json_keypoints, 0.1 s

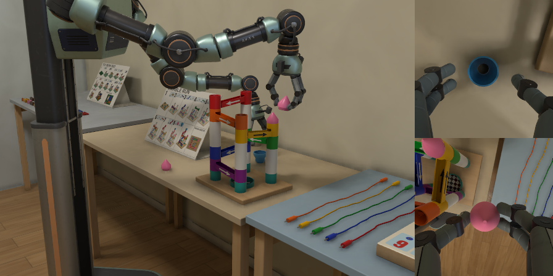R 664 -115 333, -2 13 -99, 84 -53 -9, 32, tips 0 -25 145, 12 25 147, -12 24 146. L 602 315 97, 20 -16 -97, -61 -79 0, 75, tips 0 47 146, 12 -46 147, -12 -46 146. Base. Camera 572 -1389 566, -11 96 -26, 99 11 -1
{"right": {"points": [666.6, -130.4, 452.2, 642.0, -101.4, 335.4, 686.0, -128.9, 331.0], "thumb": [0.0, -25.0, 145.4], "index": [11.5, 24.5, 146.7], "middle": [-11.5, 24.0, 146.2]}, "left": {"points": [577.4, 334.1, 212.5, 572.5, 277.3, 96.6, 631.2, 352.6, 96.6], "thumb": [0.0, 46.7, 145.6], "index": [11.5, -46.0, 146.7], "middle": [-11.5, -45.8, 146.3]}, "base": [0.0, 0.0, 0.000]}

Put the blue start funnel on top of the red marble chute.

{"right": {"points": [666.7, -130.3, 452.1, 648.4, -105.2, 334.7, 679.8, -124.9, 331.6], "thumb": [0.0, -12.2, 141.6], "index": [11.5, 14.3, 143.9], "middle": [-11.5, 14.8, 143.8]}, "left": {"points": [577.1, 333.0, 186.1, 575.2, 279.9, 70.2, 628.0, 347.6, 70.1], "thumb": [0.0, 42.3, 145.6], "index": [11.5, -41.5, 146.7], "middle": [-11.5, -41.3, 146.3]}, "base": [0.0, -0.1, 0.000]}
